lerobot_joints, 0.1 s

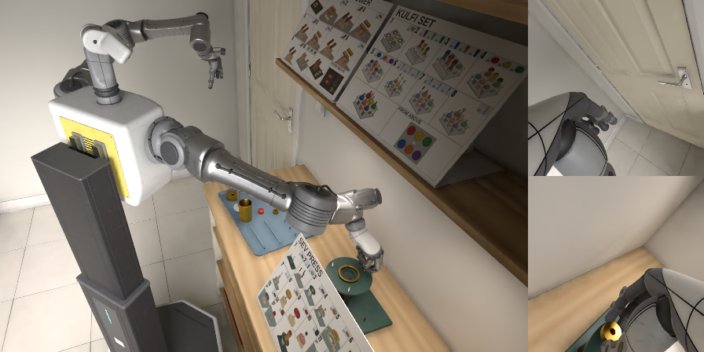R joints -12 84 -14 84 -130 78 -63, 318 -750 127, 0 0 -100, -39 -92 0, 18, tips 15 31 134, 26 67 135, 7 65 135, -11 47 60. L joints 97 47 -71 92 -112 93 -97, 661 82 488, 0 0 -100, -94 -35 0, 104, tips 9 10 133, 25 -112 135, 6 -113 135, -11 -113 131. Torso joints 925. Base. Camera -555 -843 1083, 70 40 -59, 49 -87 1
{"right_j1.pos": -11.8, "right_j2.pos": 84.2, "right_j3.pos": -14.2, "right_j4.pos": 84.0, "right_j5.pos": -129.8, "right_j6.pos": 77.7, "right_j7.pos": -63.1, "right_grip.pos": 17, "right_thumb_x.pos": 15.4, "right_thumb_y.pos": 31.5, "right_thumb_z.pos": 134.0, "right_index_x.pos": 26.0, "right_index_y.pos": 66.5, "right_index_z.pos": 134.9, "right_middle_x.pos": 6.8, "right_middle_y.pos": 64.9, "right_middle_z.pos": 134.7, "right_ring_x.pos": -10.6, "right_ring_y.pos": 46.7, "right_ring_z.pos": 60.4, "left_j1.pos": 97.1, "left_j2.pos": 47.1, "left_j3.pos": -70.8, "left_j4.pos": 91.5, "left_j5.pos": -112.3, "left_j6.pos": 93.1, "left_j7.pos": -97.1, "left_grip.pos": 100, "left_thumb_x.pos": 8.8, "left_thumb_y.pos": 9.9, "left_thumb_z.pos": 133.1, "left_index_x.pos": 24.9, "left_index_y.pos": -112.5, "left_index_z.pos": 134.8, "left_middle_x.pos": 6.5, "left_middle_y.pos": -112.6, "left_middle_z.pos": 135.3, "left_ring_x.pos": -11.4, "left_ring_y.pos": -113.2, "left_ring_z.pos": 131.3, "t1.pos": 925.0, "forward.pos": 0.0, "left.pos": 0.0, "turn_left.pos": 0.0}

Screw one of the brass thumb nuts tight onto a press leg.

{"right_j1.pos": -11.2, "right_j2.pos": 83.2, "right_j3.pos": -14.8, "right_j4.pos": 83.4, "right_j5.pos": -130.7, "right_j6.pos": 77.4, "right_j7.pos": -63.0, "right_grip.pos": 3, "right_thumb_x.pos": 13.5, "right_thumb_y.pos": 44.8, "right_thumb_z.pos": 130.3, "right_index_x.pos": 24.1, "right_index_y.pos": 58.7, "right_index_z.pos": 132.9, "right_middle_x.pos": 6.4, "right_middle_y.pos": 61.1, "right_middle_z.pos": 133.6, "right_ring_x.pos": -10.6, "right_ring_y.pos": 46.0, "right_ring_z.pos": 60.8, "left_j1.pos": 97.1, "left_j2.pos": 47.1, "left_j3.pos": -70.8, "left_j4.pos": 91.5, "left_j5.pos": -112.3, "left_j6.pos": 93.1, "left_j7.pos": -97.1, "left_grip.pos": 100, "left_thumb_x.pos": 8.8, "left_thumb_y.pos": 9.9, "left_thumb_z.pos": 133.1, "left_index_x.pos": 24.9, "left_index_y.pos": -112.5, "left_index_z.pos": 134.8, "left_middle_x.pos": 6.5, "left_middle_y.pos": -112.6, "left_middle_z.pos": 135.3, "left_ring_x.pos": -11.4, "left_ring_y.pos": -113.2, "left_ring_z.pos": 131.3, "t1.pos": 925.0, "forward.pos": 0.0, "left.pos": 0.0, "turn_left.pos": 0.0}
